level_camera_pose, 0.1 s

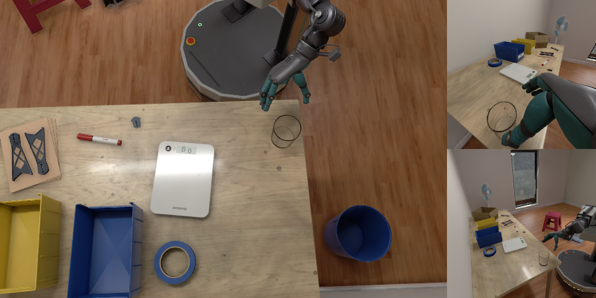R 169 850 390, 12 81 -57, -98 0 -20, 93, tips 15 -10 122, 21 103 119, 4 105 123, -13 105 119, -28 102 98. Camera 1003, 0 96 29, 100 0 0
R542713348512581443402500480093t500500500i500500500m500500500r500500500l500500500

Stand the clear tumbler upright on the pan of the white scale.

R542713347
